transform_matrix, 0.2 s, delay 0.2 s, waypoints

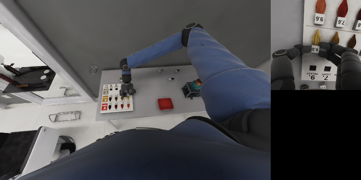R 562 -2 843, -11 5 -99, 0 100 5, 19, tips 0 -23 159, 15 19 160, -15 18 160. Base. Head -9 59. Camera 125 -15 1661, 51 -8 -86, -15 -99 0
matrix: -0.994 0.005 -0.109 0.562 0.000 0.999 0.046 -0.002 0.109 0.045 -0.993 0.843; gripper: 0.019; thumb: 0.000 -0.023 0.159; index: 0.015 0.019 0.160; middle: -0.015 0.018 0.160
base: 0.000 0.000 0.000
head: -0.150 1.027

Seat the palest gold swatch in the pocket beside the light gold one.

matrix: -0.994 0.005 -0.110 0.562 0.001 0.999 0.041 -0.003 0.110 0.041 -0.993 0.843; gripper: 0.029; thumb: 0.000 -0.029 0.159; index: 0.015 0.024 0.160; middle: -0.015 0.024 0.160
head: -0.148 1.024
